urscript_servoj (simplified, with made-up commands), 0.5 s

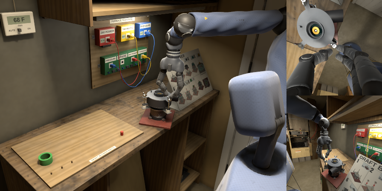R joints 168 40 -137 119 -78 52 -49, 548 -300 186, 0 0 -100, -95 -33 0, 9, tips 0 -16 176, 15 15 178, -15 15 178. Torso joints 358. Base. Camera -30 583 654, 58 -70 -42, -76 -65 4
servoj([2.9322, 0.6918, -2.3989, 2.0773, -1.3527, 0.9044, -0.8497])
rq_move(240)
set_thumb([0.000, -0.016, 0.176])
set_index([0.015, 0.015, 0.178])
set_middle([-0.015, 0.015, 0.178])
set_torso([0.358])
set_base([0.000, 0.000, 0.0000])

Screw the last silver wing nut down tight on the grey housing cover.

servoj([2.9205, 0.7066, -2.4019, 2.0923, -1.3427, 0.8851, -0.8554])
set_thumb([0.000, -0.016, 0.177])
set_base([0.000, 0.000, -0.0001])
